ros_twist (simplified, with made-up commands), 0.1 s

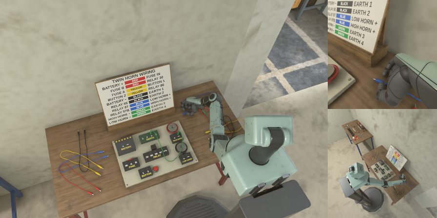R 699 -82 9, -14 45 -88, 95 30 0, 10, tips 22 36 128, 23 77 130, 8 53 89, -14 48 79. Base. Camera -202 447 1574, 52 -21 -83, -34 -94 3

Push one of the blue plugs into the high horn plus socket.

twist: {linear: {x: -0.006, y: 0.006, z: -0.030}, angular: {x: 0.00, y: 0.00, z: 0.00}}
gripper: {position: 0.011}
thumb: {thumb_x: 0.000, thumb_y: 0.000, thumb_z: 0.000}
index: {index_x: 0.000, index_y: 0.000, index_z: 0.000}
middle: {middle_x: 0.000, middle_y: 0.000, middle_z: 0.000}
ring: {ring_x: 0.000, ring_y: 0.000, ring_z: 0.000}
cmd_vel: {linear: {x: 0.000, y: 0.000}, angular: {z: 0.00}}
